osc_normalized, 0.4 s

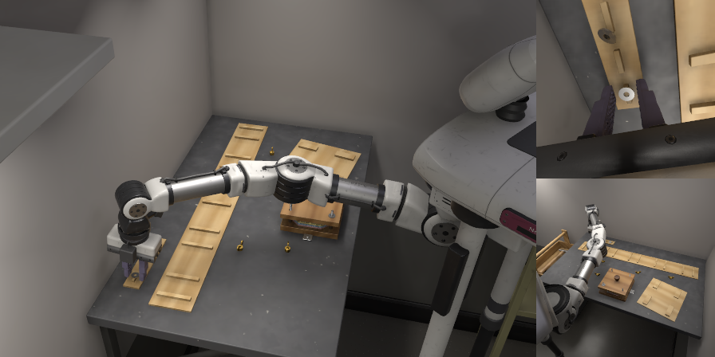R 670 574 21, 9 7 -99, -81 -57 -12, 26. Base. Camera -222 960 987, 60 -53 -60, -66 -75 1

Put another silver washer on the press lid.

[0.001, 0.000, -0.003, 0.000, 0.000, 0.000, 0.74, 0.000, 0.000, 0.000]
